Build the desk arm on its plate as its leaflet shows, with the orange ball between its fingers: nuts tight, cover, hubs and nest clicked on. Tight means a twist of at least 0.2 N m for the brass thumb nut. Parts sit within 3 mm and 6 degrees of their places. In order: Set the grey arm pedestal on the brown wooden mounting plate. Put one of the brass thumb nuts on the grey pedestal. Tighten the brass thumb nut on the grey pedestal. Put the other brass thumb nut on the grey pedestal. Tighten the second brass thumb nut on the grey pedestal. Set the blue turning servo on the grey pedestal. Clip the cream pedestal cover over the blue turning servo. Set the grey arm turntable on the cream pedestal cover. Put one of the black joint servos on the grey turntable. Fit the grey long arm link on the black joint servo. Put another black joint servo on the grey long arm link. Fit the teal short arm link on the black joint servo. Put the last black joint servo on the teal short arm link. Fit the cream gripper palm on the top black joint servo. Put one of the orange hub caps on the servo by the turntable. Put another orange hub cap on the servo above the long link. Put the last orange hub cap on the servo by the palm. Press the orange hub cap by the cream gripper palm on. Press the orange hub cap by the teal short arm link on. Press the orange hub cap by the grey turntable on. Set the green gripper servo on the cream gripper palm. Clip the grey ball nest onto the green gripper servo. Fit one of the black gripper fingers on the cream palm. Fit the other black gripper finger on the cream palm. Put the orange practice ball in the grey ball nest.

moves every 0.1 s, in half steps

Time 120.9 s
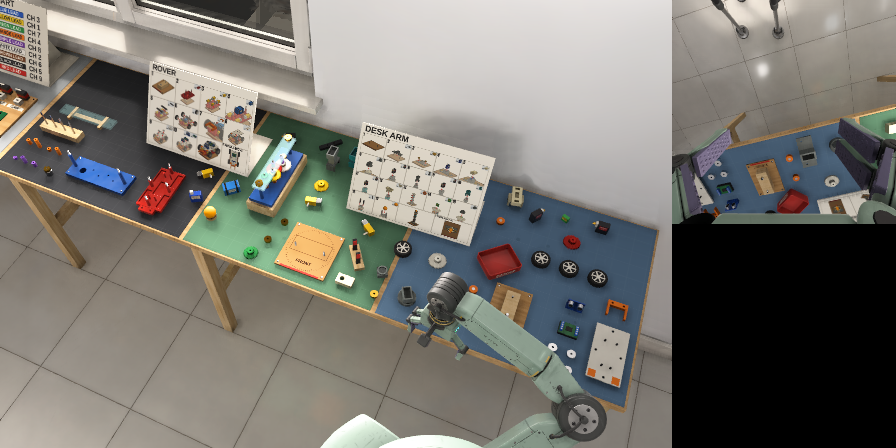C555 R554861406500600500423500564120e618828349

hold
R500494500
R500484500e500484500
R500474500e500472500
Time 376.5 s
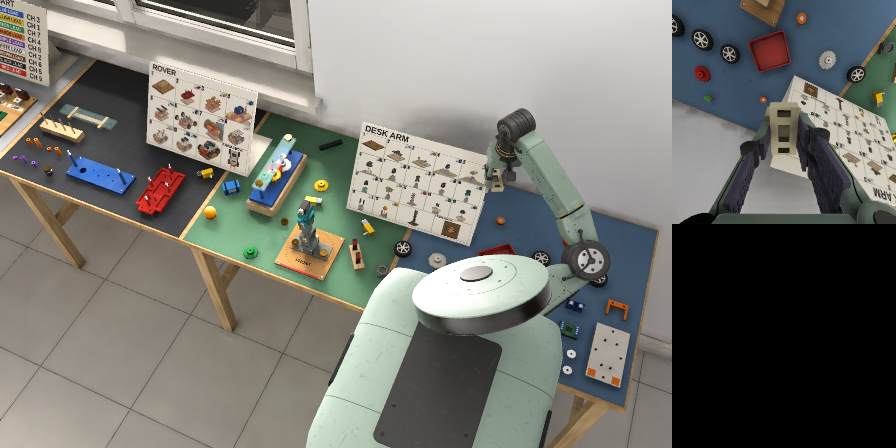C555 R601842517500599515400501495031e642824439

R421502436498480501500
R422500433499480503500
R419500432499480503500
R420500434498480501500
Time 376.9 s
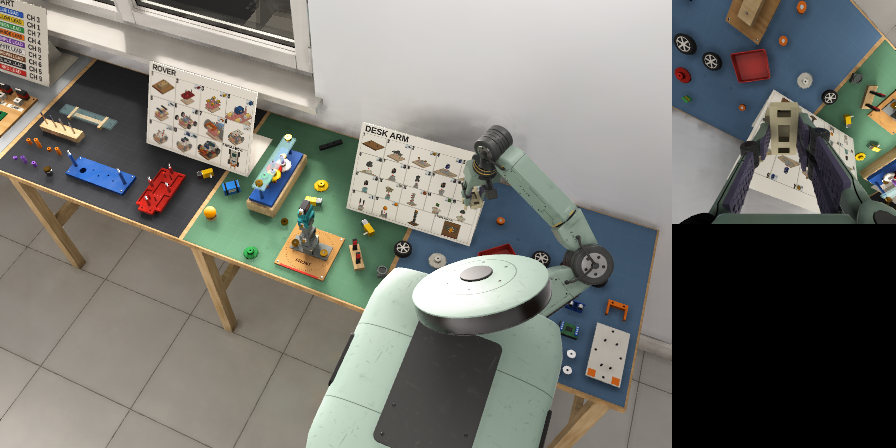C555 R584842503498599515402501481031e642824437

R418500435498480501500
R417500433497480503500
R420500434497482503500e486484513
R420500434498482501500e482478514
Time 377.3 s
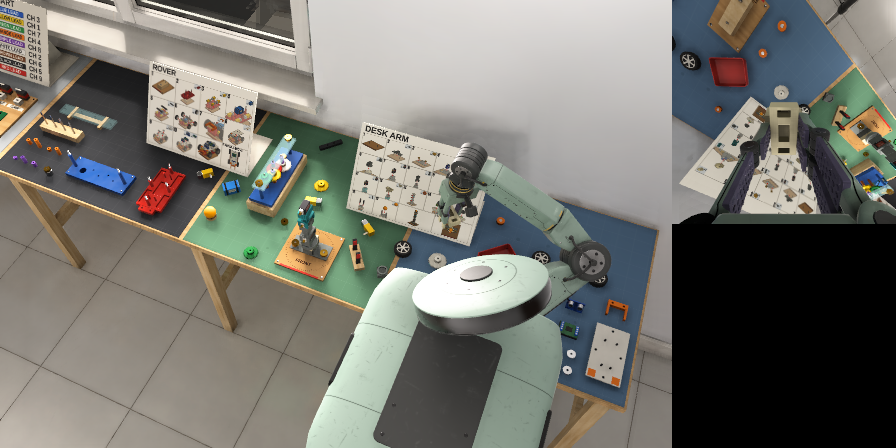C555 R567842488496599514406501467031e640821439

R423498437498482501500e479478518
R437498449499484503500
R454500463499488503500
R474500480
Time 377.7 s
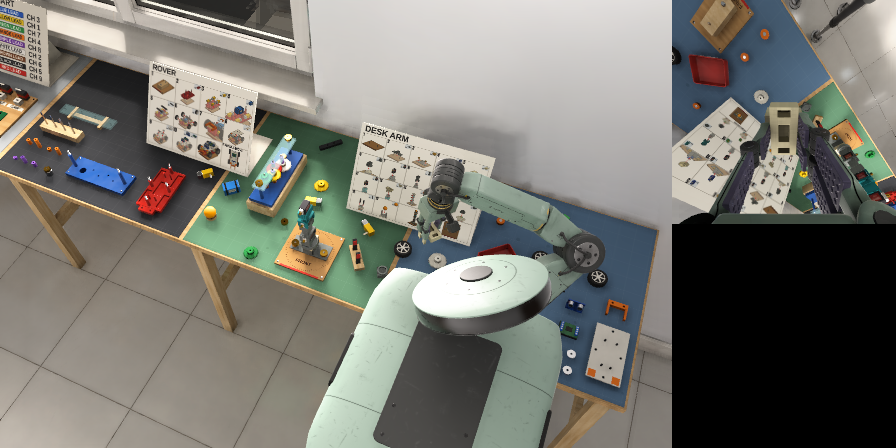C555 R554842477494599513410501456031e636817443

hold
R499500498
hold
hold
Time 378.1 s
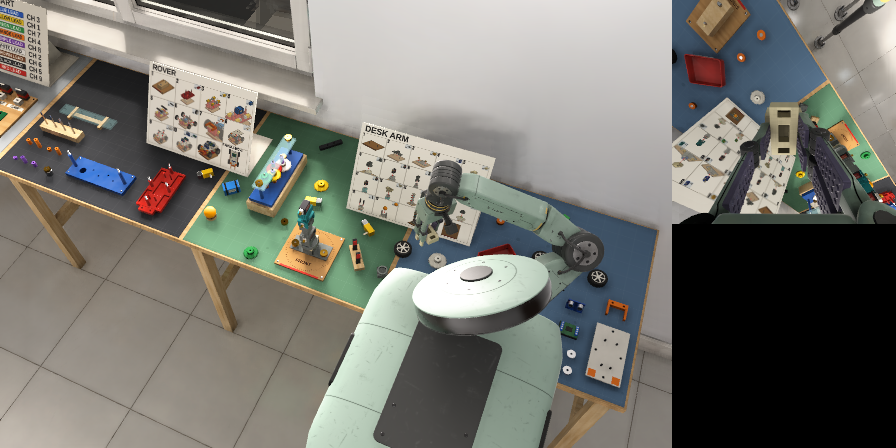C555 R553842476494599513410500456031e636817443

B499503500
B499509500
B498516500
B497523500
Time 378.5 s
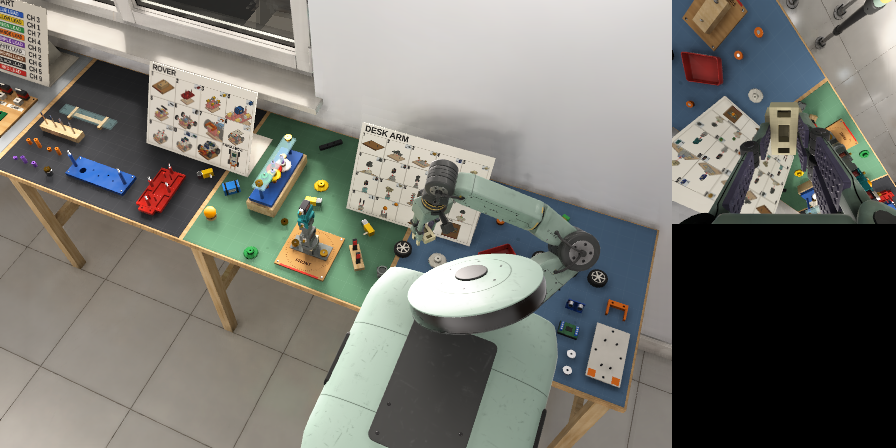C555 R549842477494599513410500456031e632817444

B495529500
R498500501 B495533500
B495536500
B494538500
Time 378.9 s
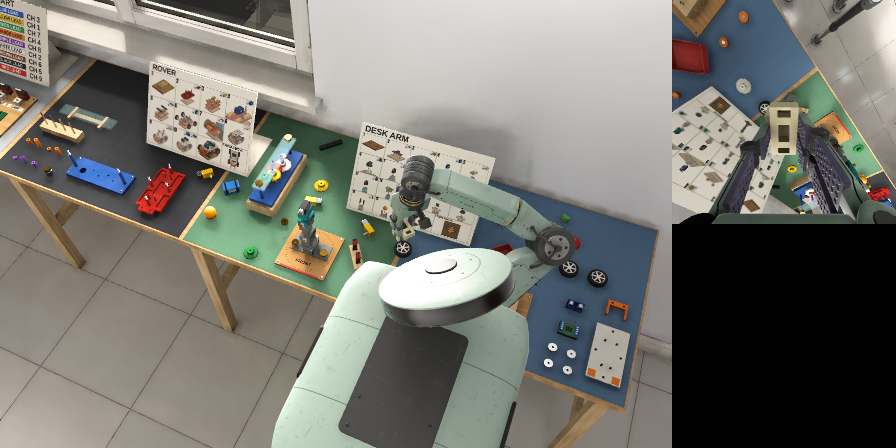C555 R535842481494599513410500456031e618817448

B494539500
B494539500
B494539500
B495536500
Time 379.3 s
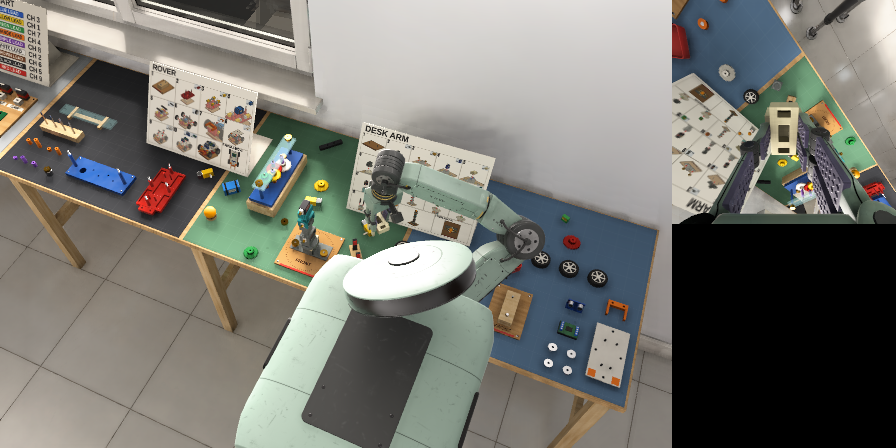C555 R519842486494599513410500456031e602817453

B495533500
B496527500
B497522500
B498515500
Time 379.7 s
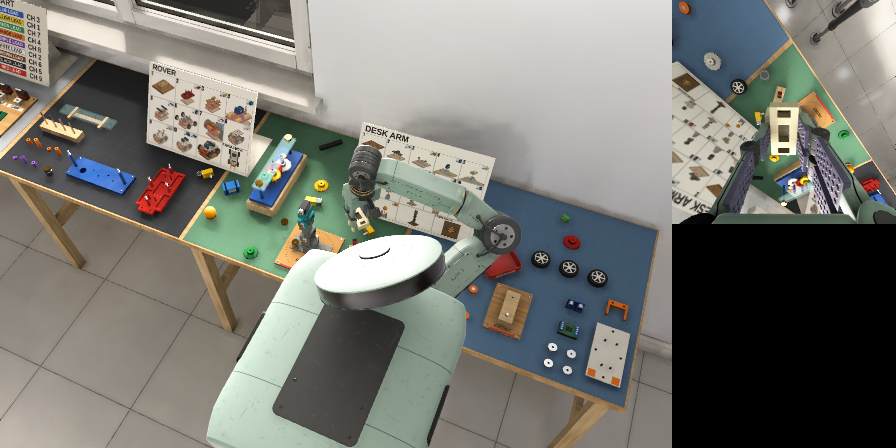C555 R506842489494599513410500456031e590816456

B498509500
hold
hold
hold
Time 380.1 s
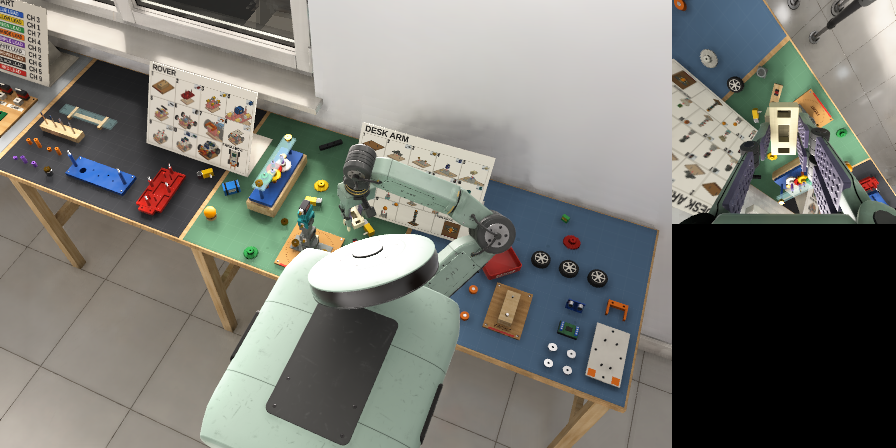C555 R504842490494599513410500456031e587816457

hold
hold
R493478503500496500500
R482458510500492500500
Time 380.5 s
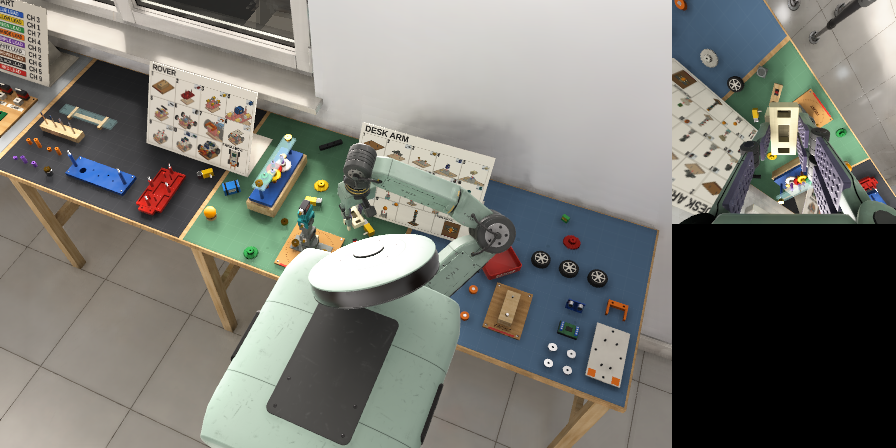C555 R504840490493599512411500455031e587816457

R459464522500482500500
R439480535500472500500
R430492540500466500500
R428498541503464501500e444496557
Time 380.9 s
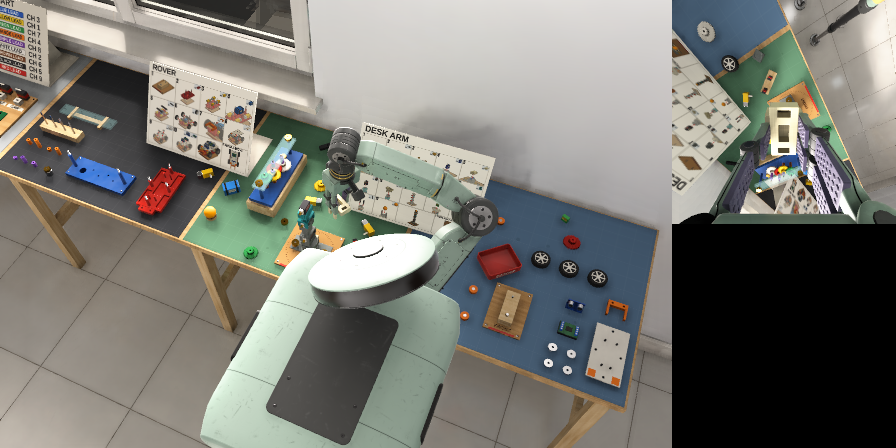C555 R492835497492599510421500439031e576813468

R428500541503464501500e441496551
R428500539501466502500
R428500539501466502500
R428502539503466501500
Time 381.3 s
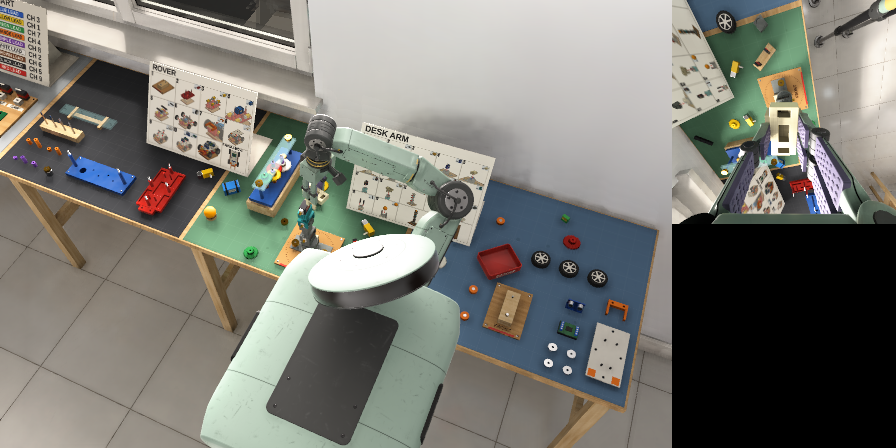C555 R476834505489599507440499420031e562812480

R430508540503466501500
R433514537503470501500
R454528526501480502500
R475538513501490502500
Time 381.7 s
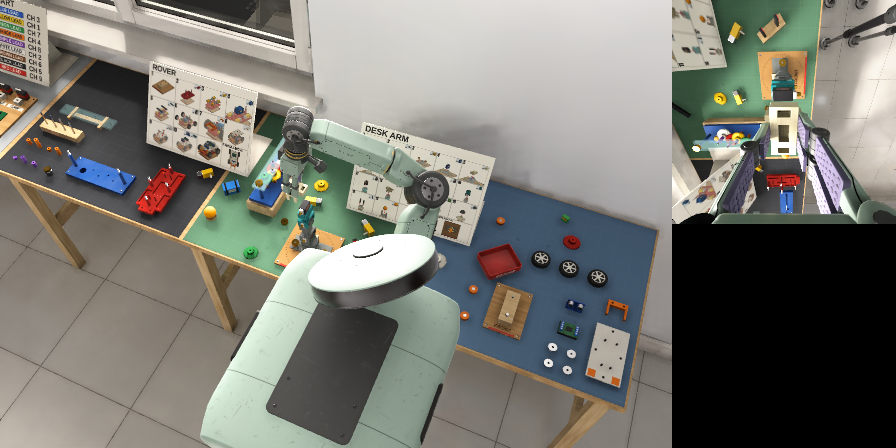C555 R463838513488599505458500409031e550815488

R492528506
hold
R500500500500500500500
hold
hold
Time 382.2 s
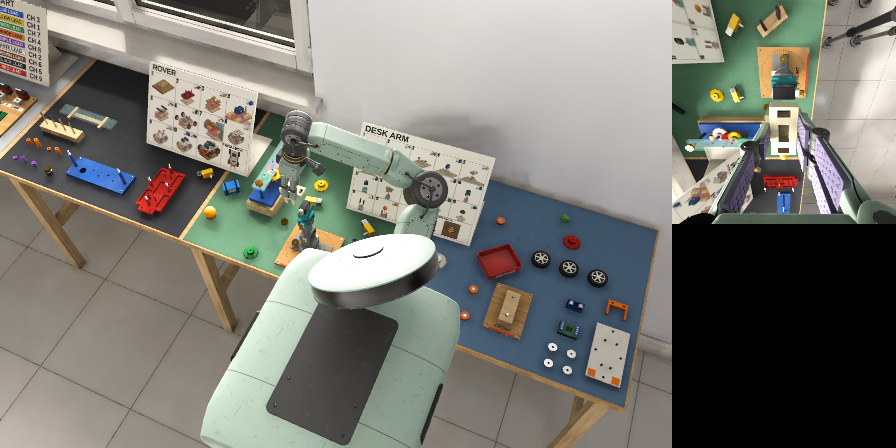C555 R462841513487599506459500409031e550817489

hold
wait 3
R509502496
R520504491
R524506490
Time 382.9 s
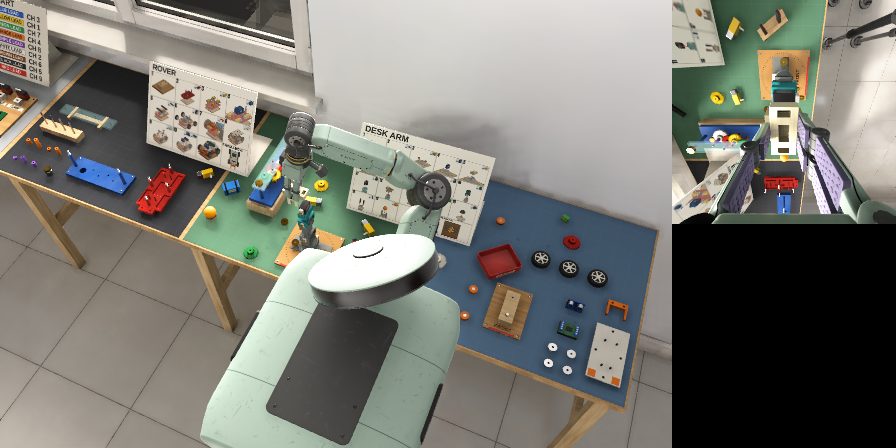C555 R465842512487599506459500409031e552818488

R521506489
R522506491
R520506491
R513504495e514496492
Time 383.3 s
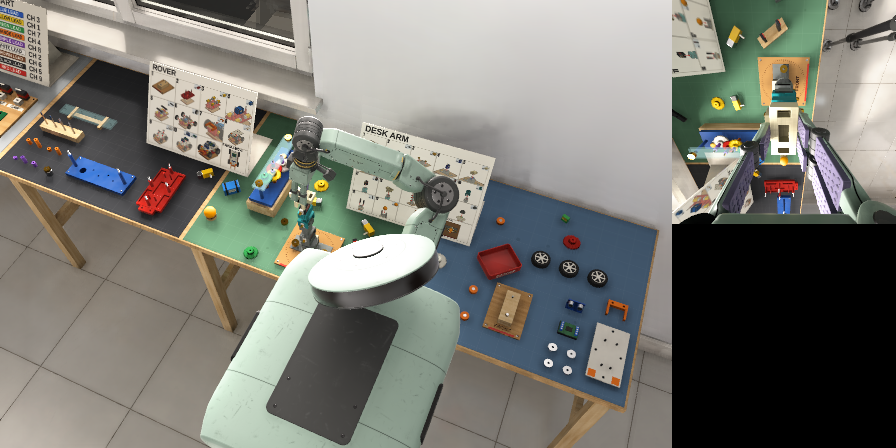C555 R469843510487599506459500409031e557819487

Re505494496
R500506500
R500514500
R500518500
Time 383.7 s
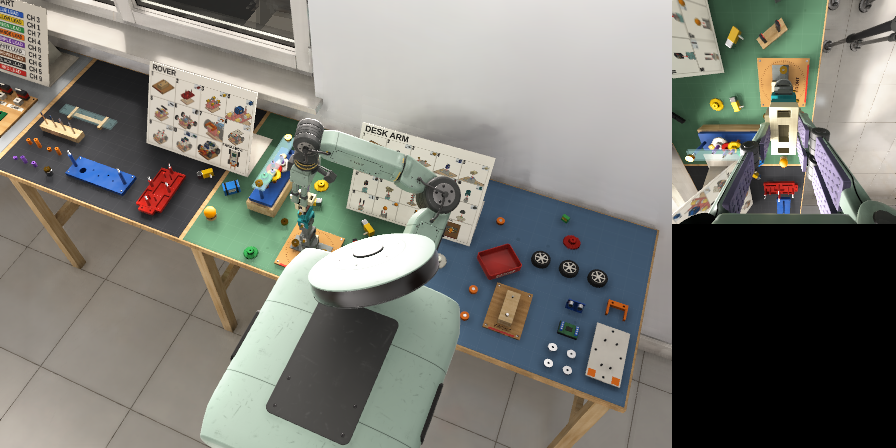C555 R469845510487599505459500409031e558819486

R500520500
R500524500
R500524500
R500514500
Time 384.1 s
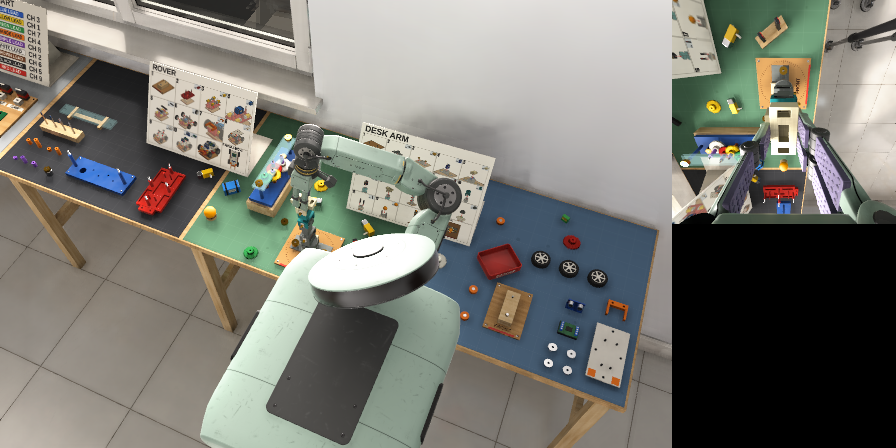C555 R469850510487599505459500409031e559822487

hold
hold
R500500500500500500512
hold
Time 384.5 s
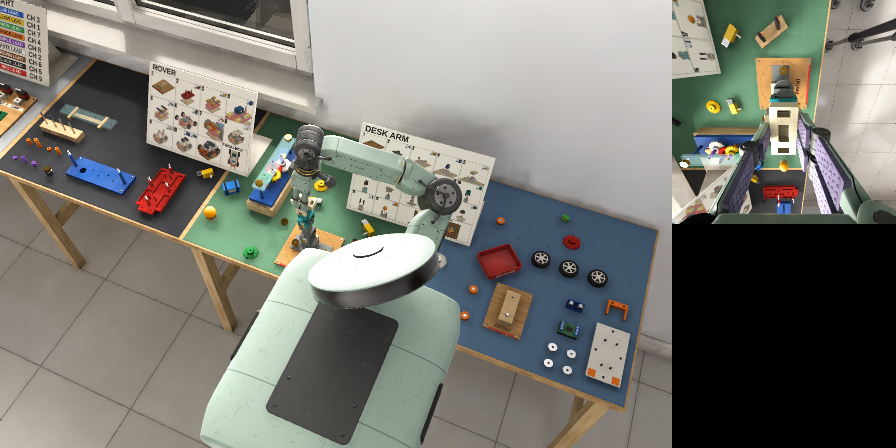C555 R469850510487599506459500409035e559822487

hold
hold
hold
hold
R504472500
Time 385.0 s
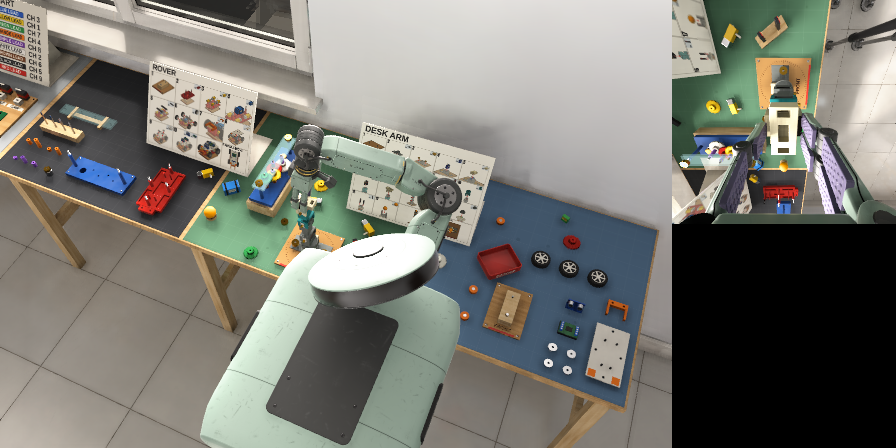C555 R469850510487599506459500409043e559822487

R513448499500504500500
R537452506500524500500
R563472516499544498500
R577486524499556498500
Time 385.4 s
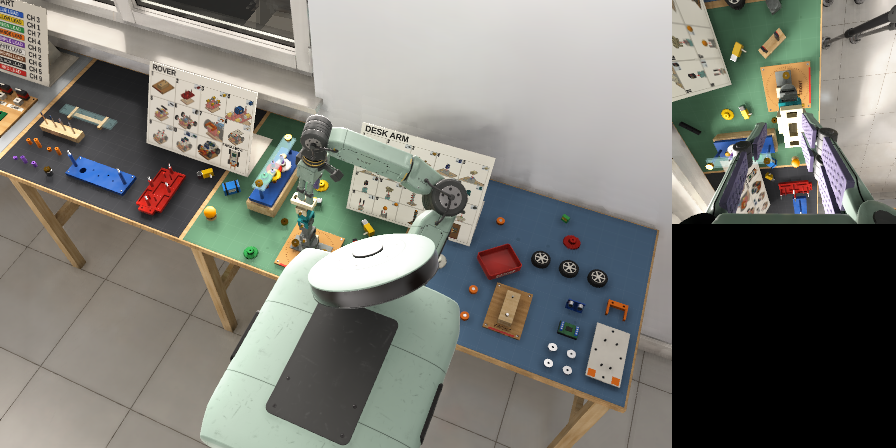C555 R477841512489599507445500417043e563817482

R578494525499558498500
R577496524500558500500
R579496523500560500500e542482450
R577496522497558499500e534480453
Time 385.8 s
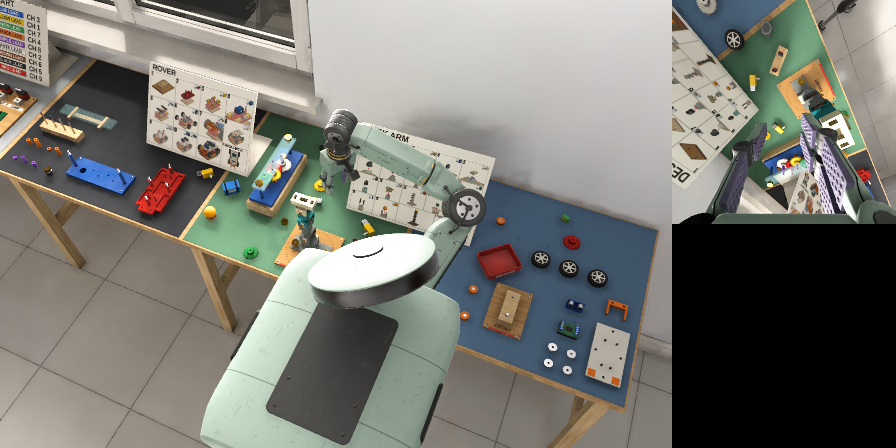C555 R494840517493599511414500449043e573814472

R574496521497558499500
R573496519497560499500
R572498515497558497500
R568498512495558498500
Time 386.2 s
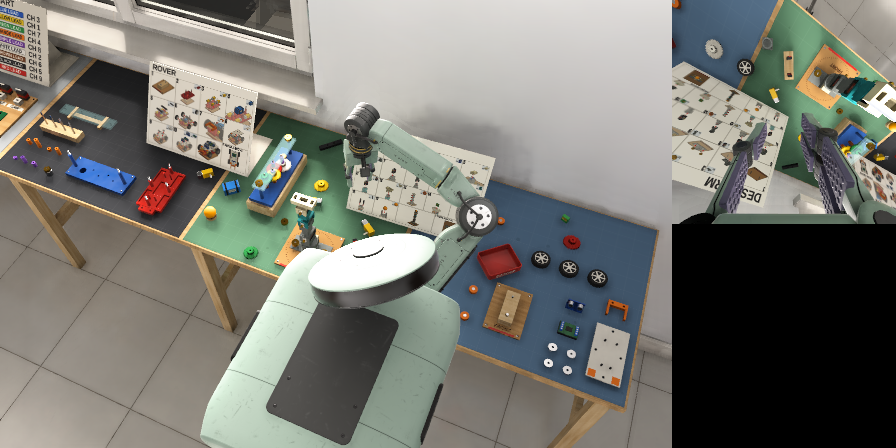C555 R510839521499599511400500492043e579811464

R567496510496558500500
R569496510496558500500
R566496507496558500500e515506485
R566496507494560502500e516510487
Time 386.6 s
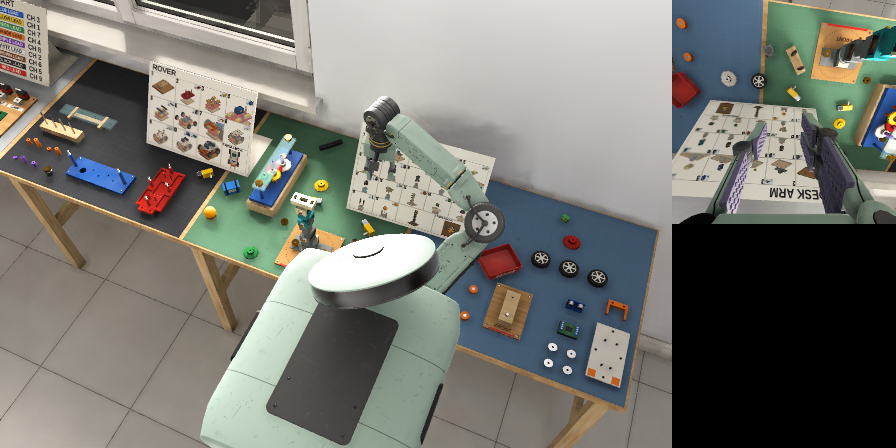C555 R525839523502600507407500536043e582810458

R563498506494558502500e515500479
R562498504494558502500
R562496504494558502500
R563498506495558504500
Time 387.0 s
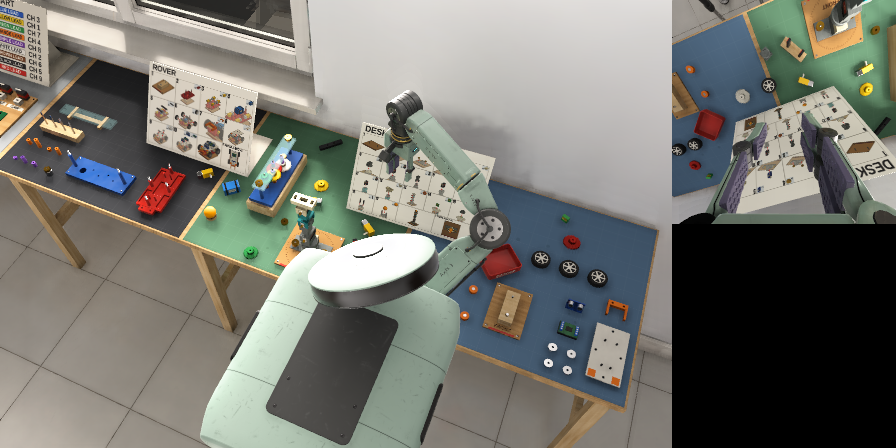C555 R539838524502600502431500573043e585809453

R560498507497558503500
R563498510497560503500
R563498510500558504500
R564498512500558504500e512514493
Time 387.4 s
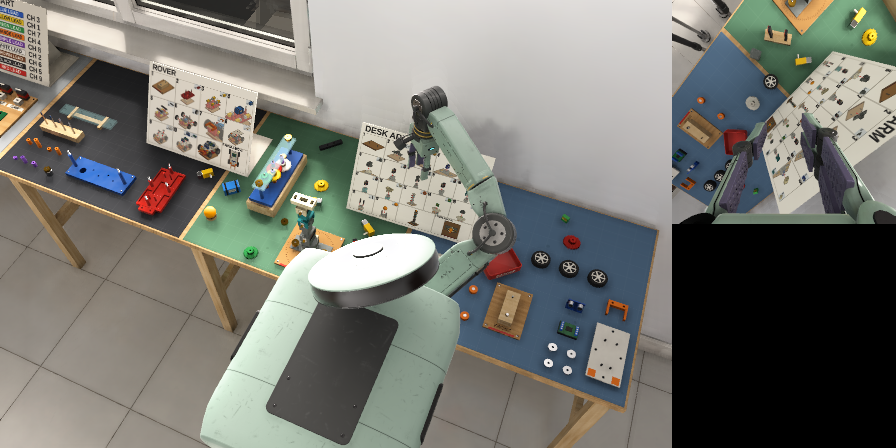C555 R553838526498600500470500595043e587808448

R563498515500558504500e511518500
R564500518499558503500
R566500518499558503500
R565500520501558502500
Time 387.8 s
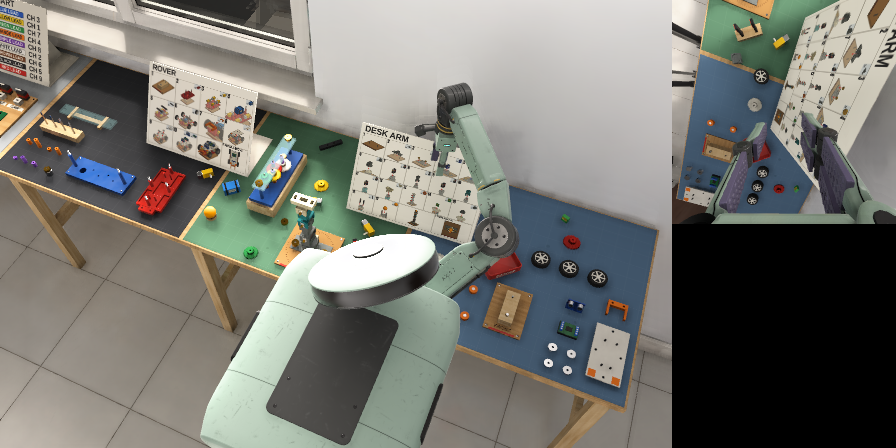C555 R567837529495600500514500599043e588810447

R566502522501558502500
R564500523501558502500
R567500524503560501500
R565500525503558501500
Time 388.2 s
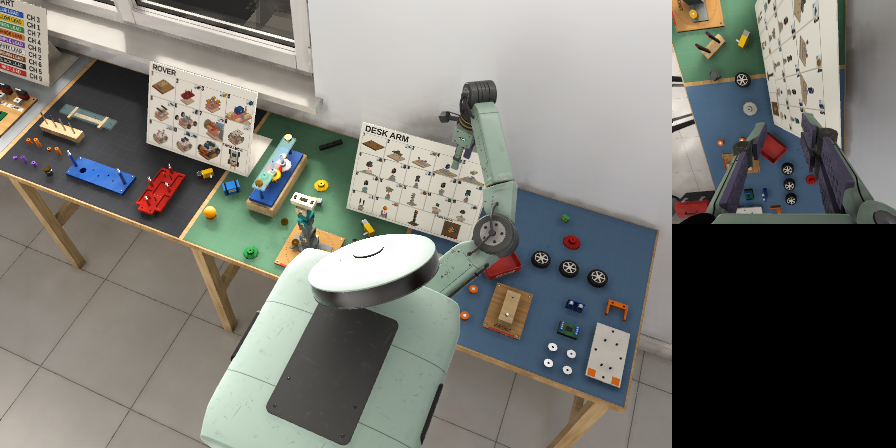C555 R581837534494600503556501583043e587809448

R565502525503556501500
R567502526503558501500
R565502525503556501500
R554500520502548499500
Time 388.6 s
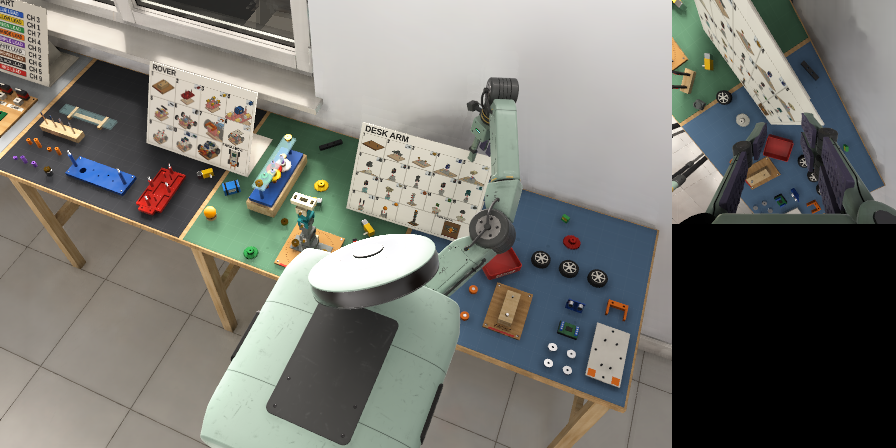C555 R596838540494600507586501552043e586810453

R542500517502538499500
R524500510502522499500
hold
hold
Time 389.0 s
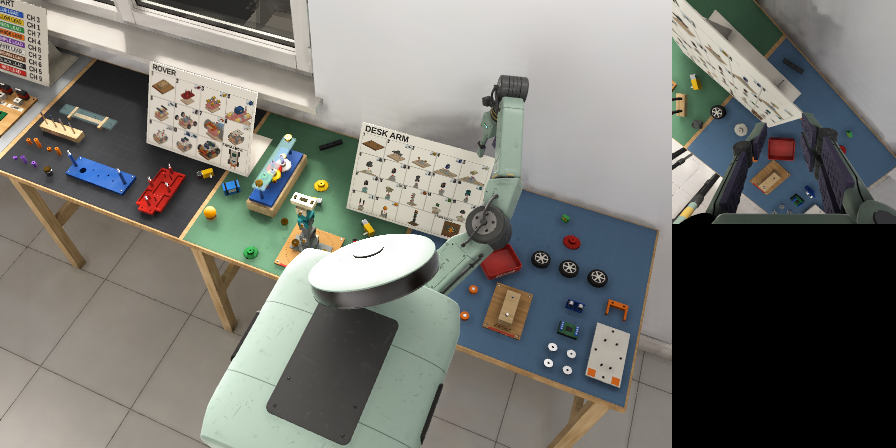C555 R602838542496600509594501535043e584811455

R500498500502500499500
hold
B500499500
B500494500
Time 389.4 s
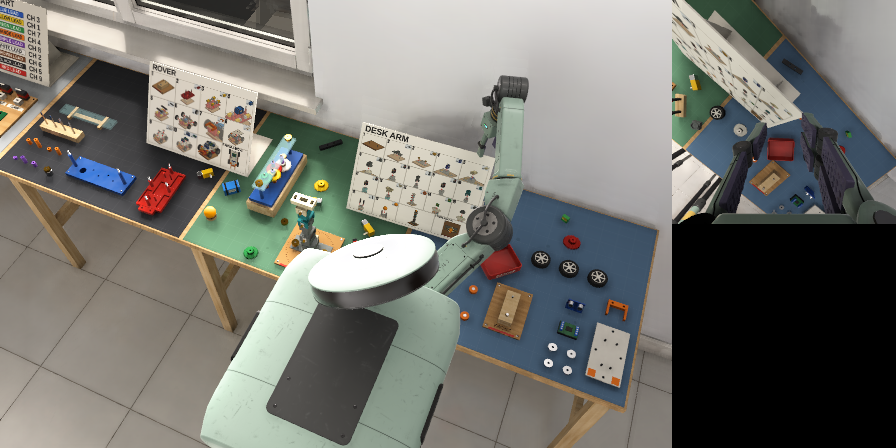C555 R602837542496599510594500535043e585811455

B500485500
B500477500
R504502498 B500474500
B501477500
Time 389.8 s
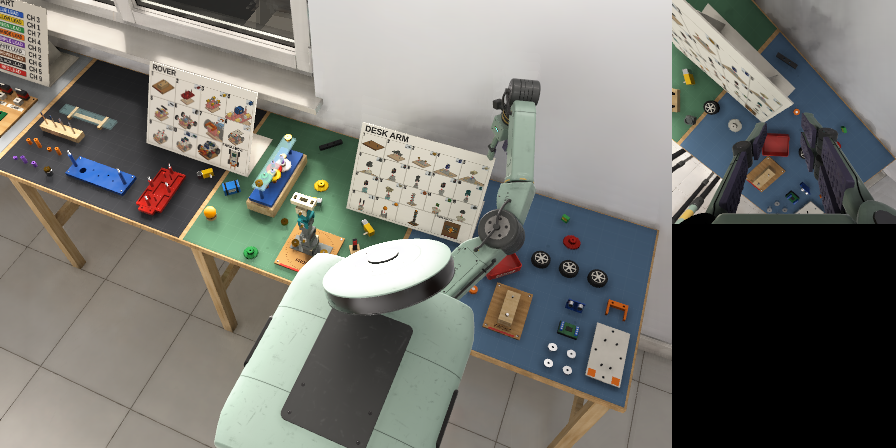C555 R610838538496599510594500535043e593811451

B501485500
hold
hold
hold
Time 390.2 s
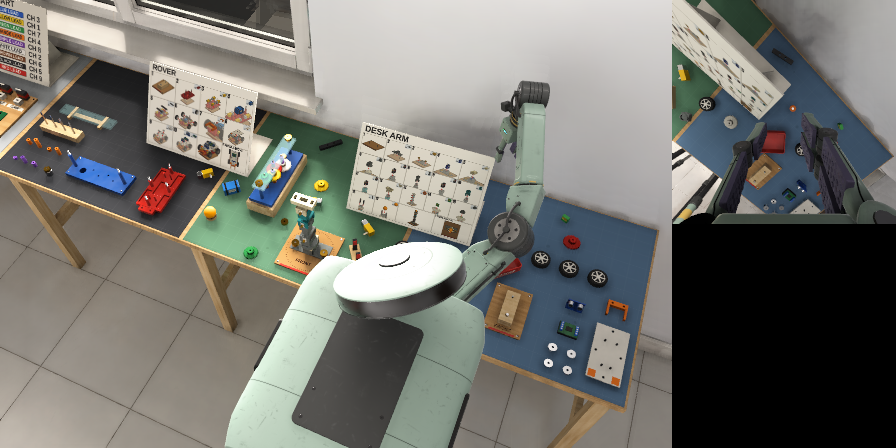C555 R613838537496599510594500535043e596811450

hold
hold
hold
hold
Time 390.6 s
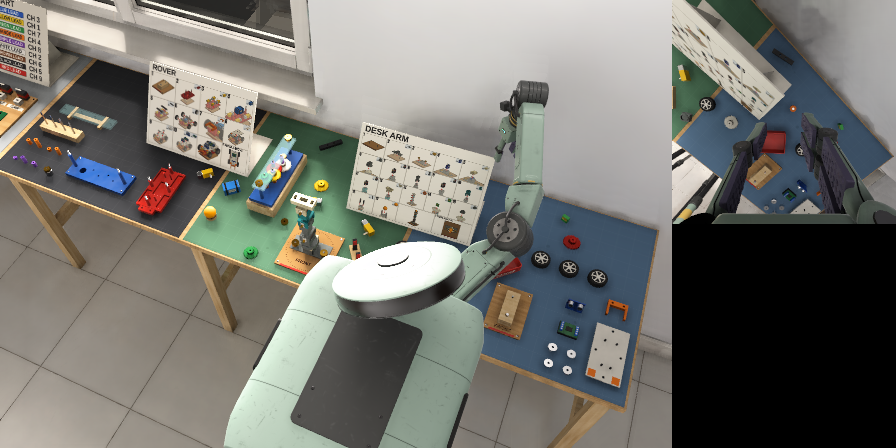C555 R613838537496599510594500535043e596811450

R512522493500502500500
R526544485500504500500
R541564478500506500500
R546576476500506500500
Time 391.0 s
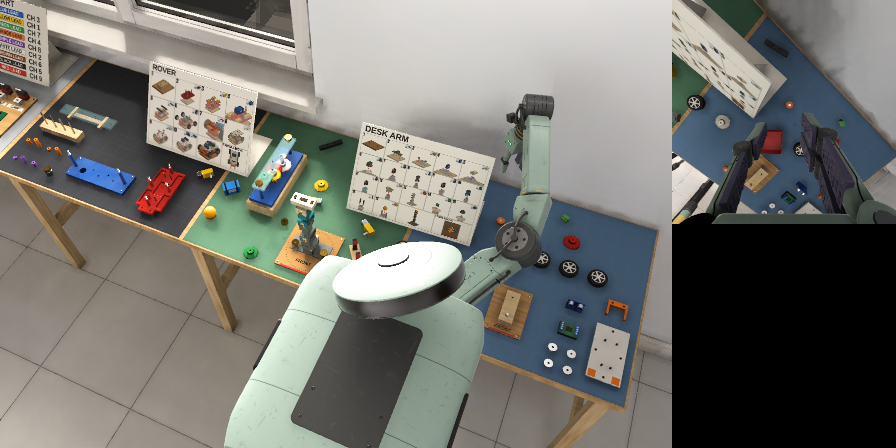C555 R620848534497599510595500532043e601814445

R547582478
R546586480498502501500
R534588488497504499500
R522596495497506499500
